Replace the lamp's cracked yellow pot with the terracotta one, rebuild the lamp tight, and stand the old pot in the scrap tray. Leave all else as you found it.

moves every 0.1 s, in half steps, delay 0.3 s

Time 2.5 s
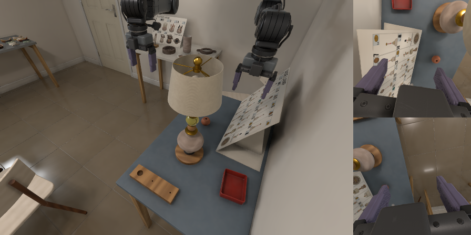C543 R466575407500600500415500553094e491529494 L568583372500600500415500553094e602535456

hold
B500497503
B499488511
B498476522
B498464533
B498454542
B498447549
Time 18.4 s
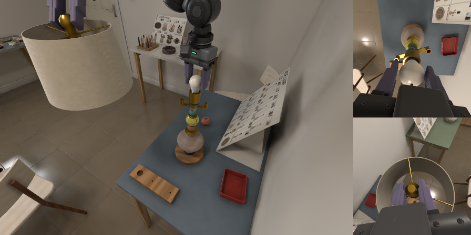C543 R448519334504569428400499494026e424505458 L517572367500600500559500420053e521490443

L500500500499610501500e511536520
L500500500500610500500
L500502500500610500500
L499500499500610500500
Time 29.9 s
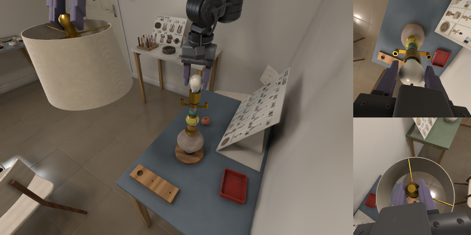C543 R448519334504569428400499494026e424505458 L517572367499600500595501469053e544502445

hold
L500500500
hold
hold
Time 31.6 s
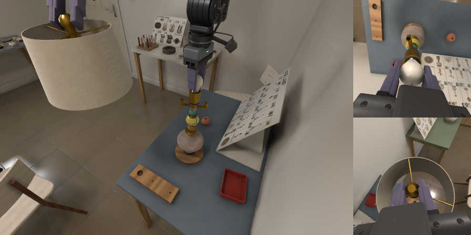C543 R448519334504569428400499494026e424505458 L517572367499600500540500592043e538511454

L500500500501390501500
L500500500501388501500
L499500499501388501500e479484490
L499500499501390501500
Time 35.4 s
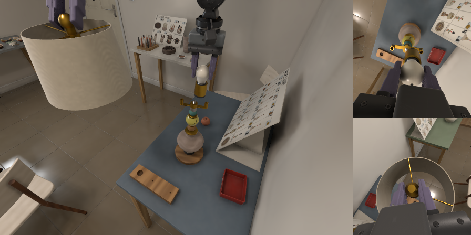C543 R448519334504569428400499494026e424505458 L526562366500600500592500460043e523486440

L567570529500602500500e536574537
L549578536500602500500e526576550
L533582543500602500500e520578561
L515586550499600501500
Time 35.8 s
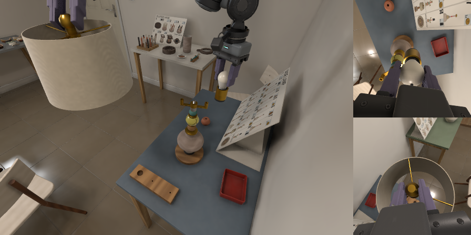C543 R448519334504569428400499494026e424505458 L545576371500600500532500405043e532499445

L501590555499598501500
L488588556500596500500
L476586556500592500500
L468584553499588501500
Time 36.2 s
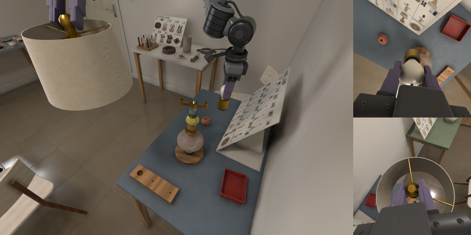C543 R448519334504569428400499494026e424505458 L548593381500600500466500406043e535515460

L464586552499588501500
L463588545500588500500
L464588538500586500500
L477574522499576501500
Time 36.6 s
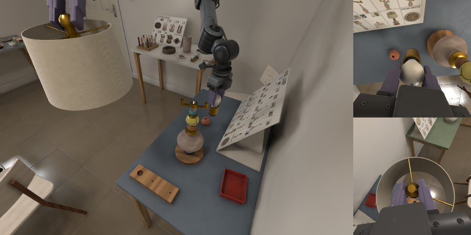C543 R448519334504569428400499494026e424505458 L542612393500600500413500450043e535524473

L490556510499558501500
L497530500499532501500
hold
L501500499500500500500
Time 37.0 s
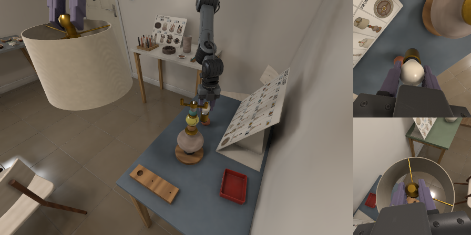C543 R448519334503569428400499494026e424505458 L536629399500600501400500506043e538525474

hold
L501498499
hold
hold
R500506500e497506500 L500506500e499506499
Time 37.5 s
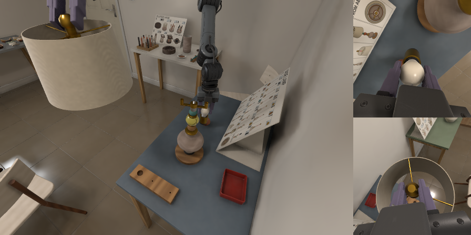C543 R448519334504569428400499494026e424505458 L536630399499600500401499510043e538525473

R500520500e497522500 L500520500e499520499
R500536500e500536500 L500536500e500534497
R500548500e500544503 L500548500e502538493
R500548500e499544501 L500548497e503536492
R500544500e499542501 L500544497e502538493
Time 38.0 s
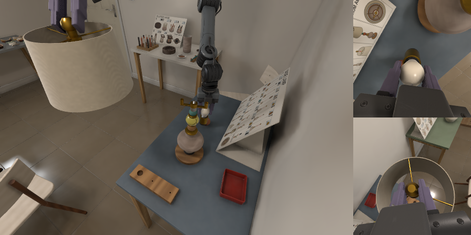C543 R448523334504569428400499494026e423510458 L536633399499600500401499510043e538528473

R500538500e500540500 L499538499e499542501
R500538500e500540500 L500540500e499542501
R500536500e500540500 L500540500e500542503
R500538500e500540500 L500538500e500542503
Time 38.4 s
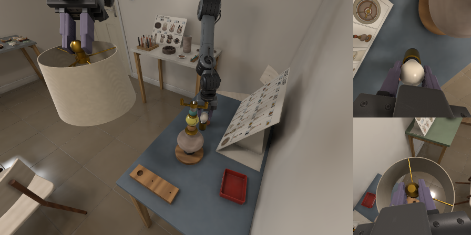C543 R448533334503569428400499494026e423519458 L537644399500600500400500510043e538537471

R499532499e501538499 L500532500e498544507
R499520499e501530499 L499520499e497540514
hold
hold
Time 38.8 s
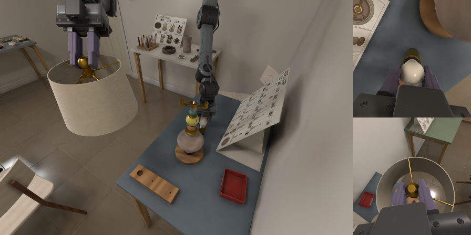C543 R448542334504569428400499494026e423528458 L537653399500600500400500510043e538546472

hold
R500500500 L500502500
hold
hold
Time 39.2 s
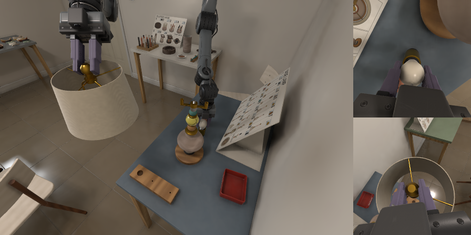C543 R448544334504569428400499494026e423530458 L536654399500600500400500510043e538549473

L500500500
hold
hold
hold
L500500500500500500512
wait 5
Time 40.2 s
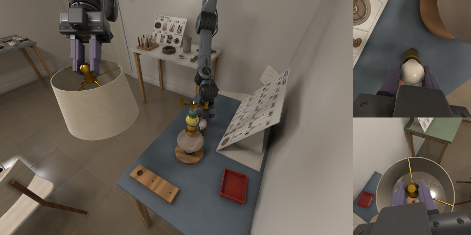C543 R448544334504569428400499494026e423530458 L536654399500600500401500510047e538549474

L500492497
L501468499
L500442500500508500500
L496428499500534500500
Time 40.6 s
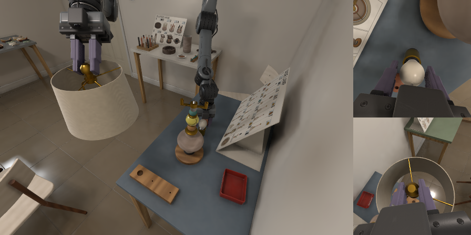C543 R448544334504569428400499494026e423530458 L536653399500600500400500510055e538549474

L494422494500562500500
L490426490499584499500
L487434487499598499500
L483440486500602500500
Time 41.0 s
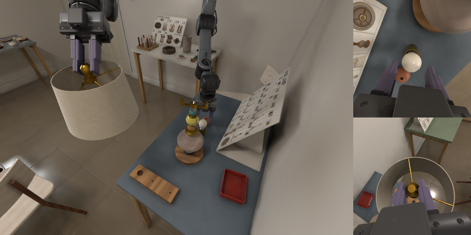C543 R448544334504569428400499494026e423530458 L536638398500600500406500534055e540553483

L482440481500602500500
L481438480500600500500
L482434481501600501500
L481432480501600501500
